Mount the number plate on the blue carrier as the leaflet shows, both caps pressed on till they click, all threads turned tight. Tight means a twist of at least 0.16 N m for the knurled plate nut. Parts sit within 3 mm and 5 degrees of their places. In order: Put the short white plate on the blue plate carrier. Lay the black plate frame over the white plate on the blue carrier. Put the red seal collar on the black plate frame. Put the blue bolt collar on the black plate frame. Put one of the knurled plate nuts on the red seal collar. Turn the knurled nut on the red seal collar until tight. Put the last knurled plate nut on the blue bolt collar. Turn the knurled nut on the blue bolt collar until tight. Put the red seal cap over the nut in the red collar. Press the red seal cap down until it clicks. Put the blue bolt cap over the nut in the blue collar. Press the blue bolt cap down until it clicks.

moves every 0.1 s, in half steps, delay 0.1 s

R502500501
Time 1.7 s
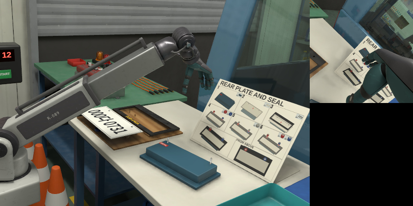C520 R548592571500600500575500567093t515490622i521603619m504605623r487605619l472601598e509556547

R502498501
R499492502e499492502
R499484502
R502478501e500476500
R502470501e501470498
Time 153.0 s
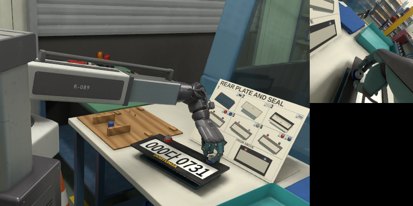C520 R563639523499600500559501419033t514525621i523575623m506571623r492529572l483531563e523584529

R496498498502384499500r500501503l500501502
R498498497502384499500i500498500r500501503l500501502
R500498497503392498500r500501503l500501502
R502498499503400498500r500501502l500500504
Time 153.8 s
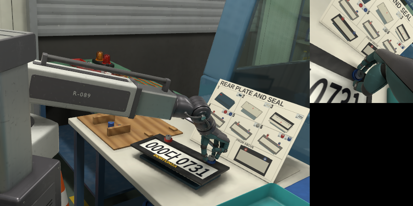C520 R562639521500600499575501566031t515524622i524570623m506571623r491531578l482532570e519584494

R504500502503386500500
R504498502503384500500
R504498502501384502500
R504498502501384502500
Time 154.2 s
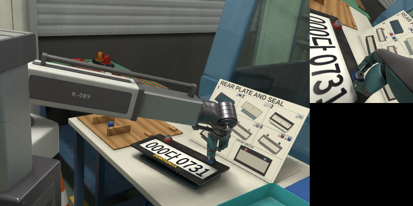C520 R563639521501600499503501600031t515524622i524570623m506571623r491531578l481532570e538584488

R502500503501384502500
R502500503500384503500
R502498503500384503500
R499498506500382503500
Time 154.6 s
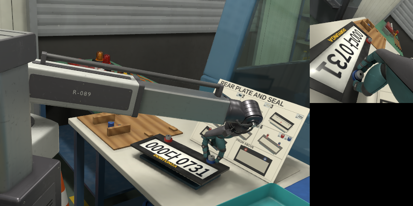C520 R563639521501600500428501569031t515524622i524570623m506571623r491531578l481532570e560585496

R498498507498396501500
R499498506498440501500
hold
R498500501
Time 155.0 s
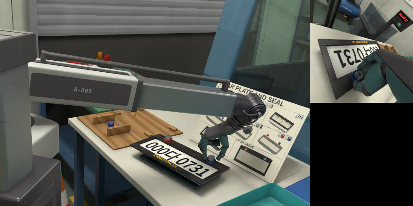C520 R563639522501600501402500517031t515524622i524570623m506571623r491531578l481532570e568585511

R498500501498500501500
Rt500503500i500499500m501497500
Rt500506500i500496500m501495500
Rm500495500
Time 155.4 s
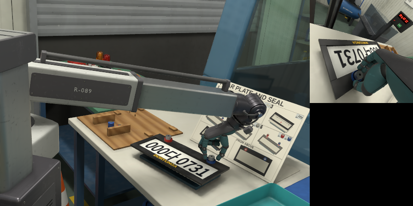C520 R563639522500600500401500517030t515525622i524570623m506570623r491531578l481532570e568585512

Rt500505500i500496500m500495500
Rt500505500i500496500m500495500
Rt500505500i500496500m500495500
R498500501500502500500t500500499i500495500m500499500
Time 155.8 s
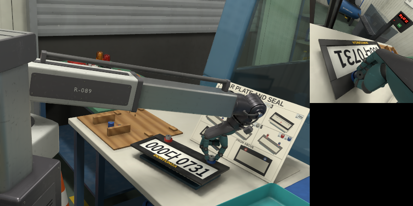C520 R563639522500600500402500517018t515531623i524565623m507564623r491531578l481532570e568585512

R498500501500508500500t500502499i500499500m500498499
R498500501500524500500t501509497i499498499m500495498r500500498l501500499
R500500500500556500500t502515495i499496499m499493497r500499496l502499497
R502500499500586500500t502513496r500499496l502499496
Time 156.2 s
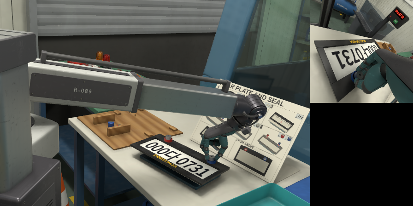C520 R563639522500600500405500530016t514532622i523563623m507563623r492531577l482532570e568585510

R502500499500604500500t502513496i499494499r500499496l502499496
R499500498500614500500t503514495i499493498m500492497r500499496l502500496
R496500498500616500500i499492498r500499496l501499496
R496500498500616500500m500491497r500499496l501499496
